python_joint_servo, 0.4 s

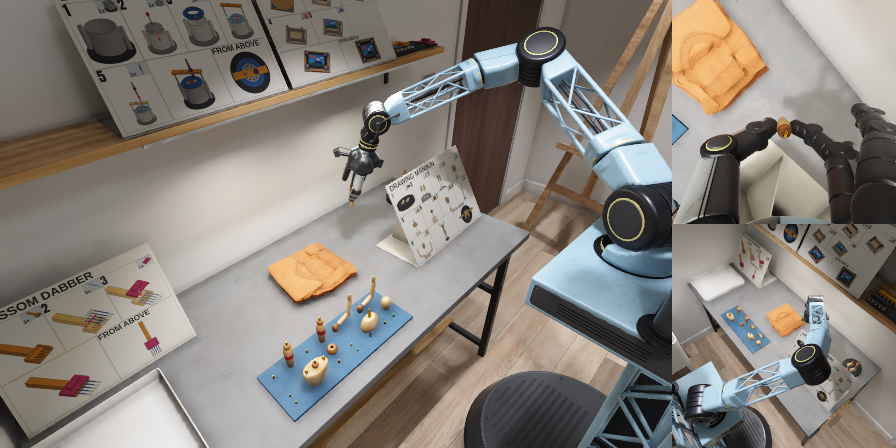R joints 30 61 66 93 116 -51 -85, 831 173 207, 23 19 -96, 74 -67 5, 13, tips 0 -20 175, 30 96 176, 0 16 177, -30 98 175. Torso joints 519. Base. Camera -64 919 880, 66 -49 -57, -63 -78 -6
arm.servo_j([0.530, 1.062, 1.157, 1.631, 2.021, -0.889, -1.490])
arm.gripper.move(0.013)
arm.move_thumb(0.000, -0.020, 0.175)
arm.move_index(0.030, 0.096, 0.176)
arm.move_middle(0.000, 0.016, 0.177)
arm.move_ring(-0.030, 0.098, 0.175)
torso.move(0.519)
base.move(0.000, 0.000, 0.000)

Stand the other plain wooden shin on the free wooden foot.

arm.servo_j([0.634, 1.114, 1.158, 1.562, 2.029, -0.914, -1.637])
arm.gripper.move(0.000)
arm.move_thumb(0.000, -0.007, 0.170)
arm.move_middle(0.000, -0.006, 0.168)
arm.move_ring(-0.030, 0.097, 0.176)
